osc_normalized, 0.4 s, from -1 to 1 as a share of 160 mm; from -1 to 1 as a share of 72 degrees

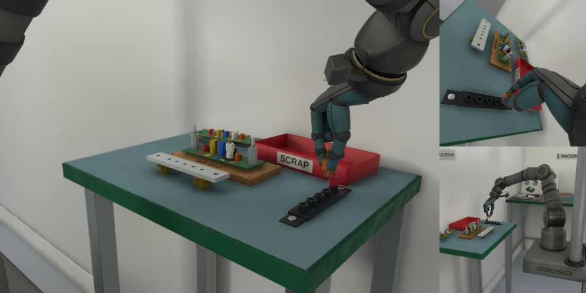R 482 -110 56, 1 0 -100, 51 86 1, 2, tips 15 29 104, 14 48 106, 6 38 53. Base. Camera 39 -319 206, 72 64 -27, 67 -74 0

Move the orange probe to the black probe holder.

[-0.001, -0.008, -0.050, 0.000, 0.000, 0.000, 1.00, 0.000, 0.000, 0.000, 0.000, 0.000, 0.000, 0.000, 0.000, 0.000, 0.000, 0.000, 0.000]
